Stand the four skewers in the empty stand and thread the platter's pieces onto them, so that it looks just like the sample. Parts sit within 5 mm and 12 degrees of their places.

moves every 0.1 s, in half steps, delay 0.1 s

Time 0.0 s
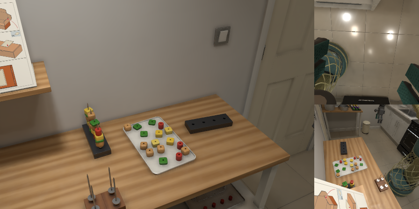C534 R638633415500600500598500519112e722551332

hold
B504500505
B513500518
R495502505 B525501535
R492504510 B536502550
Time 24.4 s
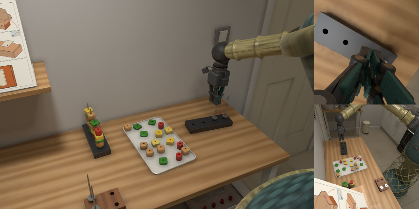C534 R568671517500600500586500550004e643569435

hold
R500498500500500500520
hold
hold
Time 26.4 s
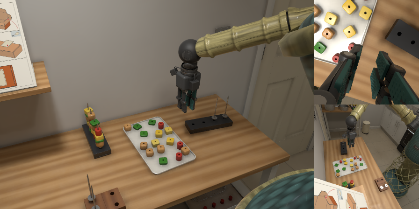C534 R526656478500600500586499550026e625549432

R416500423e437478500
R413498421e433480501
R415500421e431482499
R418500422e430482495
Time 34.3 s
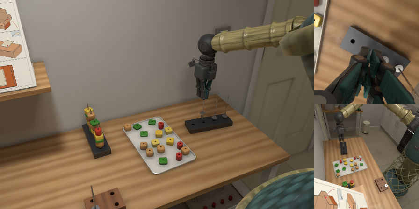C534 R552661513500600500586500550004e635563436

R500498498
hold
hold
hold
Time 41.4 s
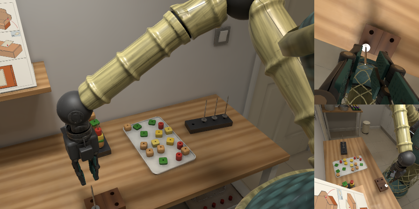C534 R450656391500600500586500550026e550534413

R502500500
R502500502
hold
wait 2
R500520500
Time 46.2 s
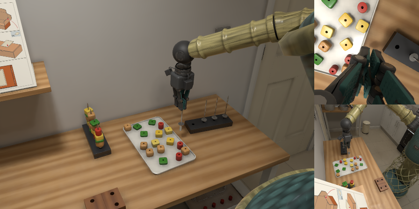C534 R529661496500600499586501550004e623557436

R555500571e519522504
R541500553e513516504
R525498534
R514498518
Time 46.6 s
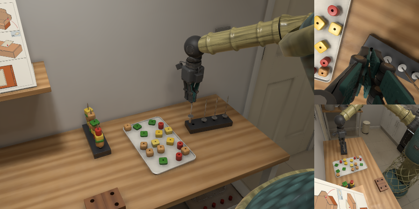C534 R539661508500600499586501550004e626561437

hold
R500498500
hold
hold
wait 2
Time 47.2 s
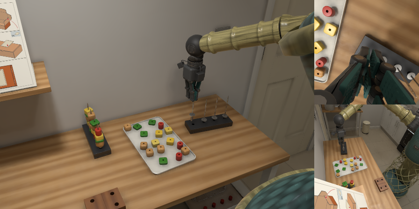C534 R539661509500600500586500550004e627561437

R497498496
hold
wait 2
R508508500
R516520501
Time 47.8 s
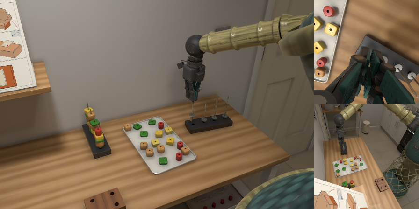C534 R539661509500600500586500550004e627561437

R515522501
R504516501
R498508498
R497502496
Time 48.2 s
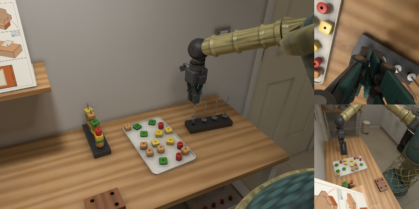C534 R542666509500600500586500550004e627563438

hold
hold
hold
hold
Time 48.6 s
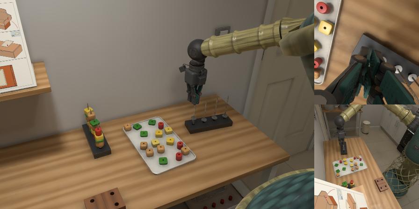C534 R542666509500600500586500550004e628563438

R500504500
R500510500
R500518500
R500522498e501512504
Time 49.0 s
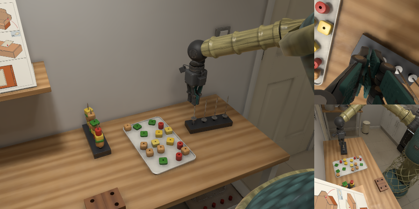C534 R542667509500600500586500550004e627564438

R498520498e501514504
R498514498
R500506500
R500502498
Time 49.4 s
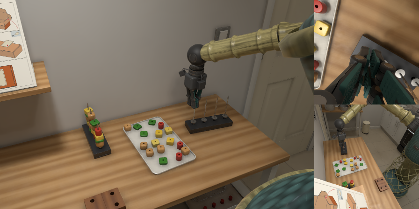C534 R542671509500600500586500550004e627566439

hold
hold
R500502500500500500532
hold
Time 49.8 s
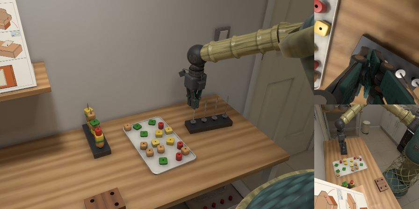C534 R542671509500600500586500550004e627566439

hold
hold
R500494498
R498476498
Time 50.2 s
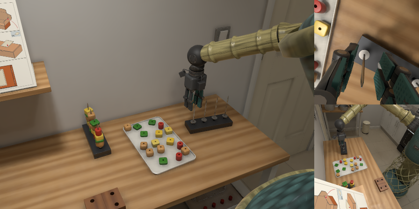C534 R542672509500600500586500550038e627566439

R497454496502500500500
R487428488507502503500e517466482
R473416477511506506500e520458478
R448442455514508508500e506458480
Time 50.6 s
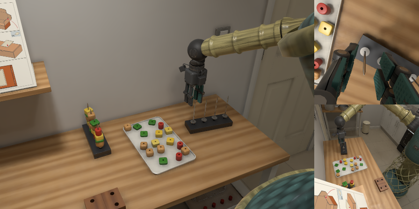C534 R540661508499600503587500549038e630559435

R425486439516508509500e485462487
R418528435518508509500e468472494
R423550438518508509500e459480500
R429564439518508509500e446484504
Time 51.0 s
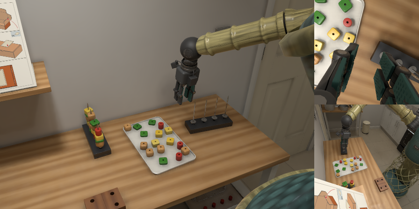C534 R525660496493598516590499544038e624552434

R432570442518510509500e434484505
R432570442518510509500e422486505
R432570442518508509500e411488503
R437562447516506507500e411494503
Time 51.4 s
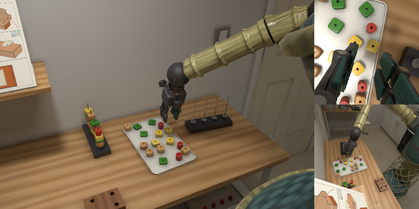C534 R510674483489595530593499537038e607549434

R448556453513506506500e419502504
R463540467511506504500e446506504
R476524480507504503500e466510505
R488510492e488504502
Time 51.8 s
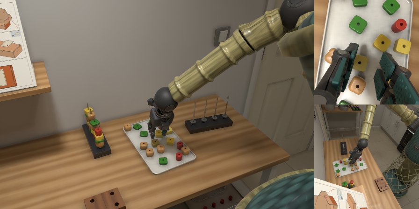C534 R501685474487591539594499533038e594550435

R497502496500500502500e496502501
hold
hold
hold
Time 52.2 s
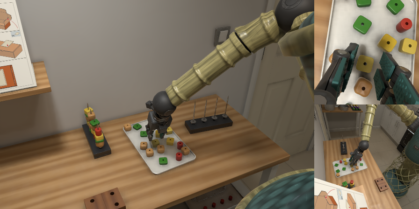C534 R500686474486591540594500533038e593550435

hold
R500500500
R502500500
hold
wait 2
